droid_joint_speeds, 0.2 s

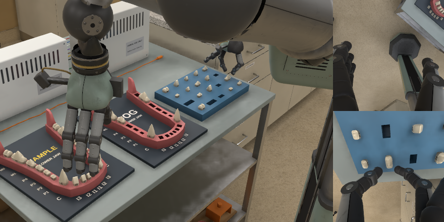R joints 26 93 -88 81 -29 10 116, 199 -688 79, -1 0 -100, 86 -52 -1, 22, tips 0 -20 145, 23 102 129, 0 19 147, -23 102 129. L joints 133 60 -129 125 -78 16 -119, 425 316 403, 0 0 -100, 0 -100 0, 126, tips 0 76 145, 23 -74 147, 0 -74 147, -23 -74 147. Torso joints 903. Base. Camera 203 929 882, 13 -83 -54, -98 -18 5

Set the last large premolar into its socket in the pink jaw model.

[-0.05, -0.16, -0.04, -0.20, 0.12, 0.07, -0.04, 0.83, 0.000, 0.000, 0.000, 0.000, 0.000, 0.000, 0.000, 0.000, 0.000, 0.000, 0.000, 0.000, 0.00, 0.00, 0.00, -0.01, 0.00, 0.00, 0.00, 0.00, 0.000, 0.000, 0.000, 0.000, 0.000, 0.000, 0.000, 0.000, 0.000, 0.000, 0.000, 0.000, 0.000, 0.000, 0.000, 0.00]
